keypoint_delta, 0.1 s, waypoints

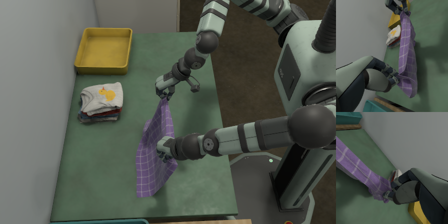R -15 903 774, 0 100 0, -100 0 -3, 0, tips 12 32 105, 18 42 105, 4 41 106, -10 38 102. L 1 900 534, 0 100 0, 73 0 -68, 0, tips 14 -37 103, 19 -47 106, 4 -44 104, -10 -39 102. Base. Camera 1920, -1 79 62, 100 1 0

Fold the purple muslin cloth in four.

R530516498499500503499500503t505533482i497480489m500490494r500500500 L533516499500501501500501501t503476486i497520491m500507496r500499500 B500500500
